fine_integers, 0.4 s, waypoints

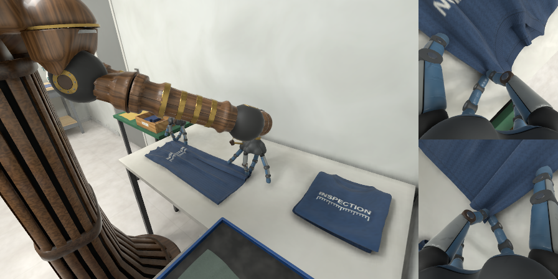R 676 -228 33, -29 -6 -96, 94 18 -29, 0, tips 0 -9 180, 128 0 171, 1 10 180, -116 0 177. L 559 387 31, -29 -5 -96, -94 -18 30, 0, tips 0 7 180, 115 0 177, 1 -11 179, -116 0 177. Base. Camera 58 -861 694, 47 75 -47, 82 -57 -8
67592,-22823,3260,-18709,-22599,3436,0,0,-925,18035,12846,3,17148,64,967,18017,-11558,2,17726,55913,38667,3140,22314,-18483,-2797,0,0,733,17987,11530,2,17685,57,-1113,17948,-11565,2,17713,0,0,0

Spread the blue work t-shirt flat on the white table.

67052,-22901,3844,-18807,-22691,3274,11,0,1796,16219,12973,3,17047,49,-2709,15304,-11550,2,17733,55401,38604,3721,22427,-18560,-2705,0,0,-1834,16267,11532,2,17681,-21,2429,15364,-11583,2,17704,-1,-1,0
